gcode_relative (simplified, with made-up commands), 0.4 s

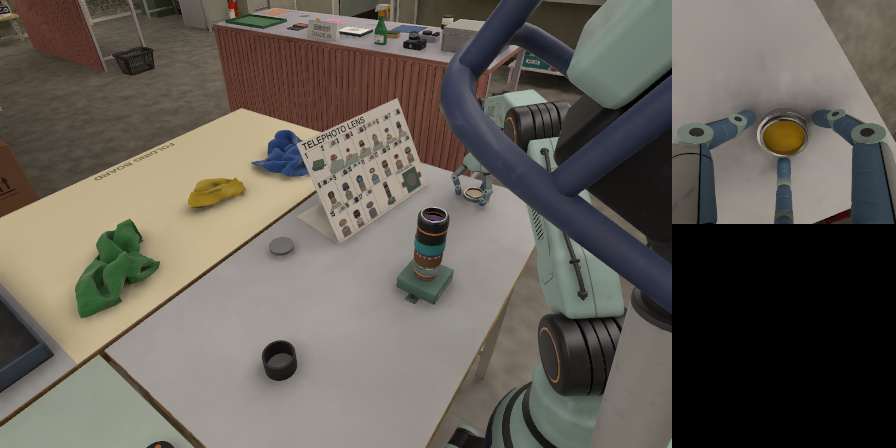R 332 -536 14, 0 0 -100, -94 -33 0, 73, tips 0 -45 146, 38 22 146, -39 22 146. Base. Camera 38 500 701, 49 -62 -62, -80 -60 -4

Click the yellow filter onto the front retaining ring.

G91 G1 X0.0 Y0.0 Z0.0 A0.0 B0.0 C0.0 S41.7
M100 (thumb) 0.0 18.6 -5.0
M100 (index) -23.3 -13.6 -7.7
M100 (middle) 22.7 -13.2 -7.6
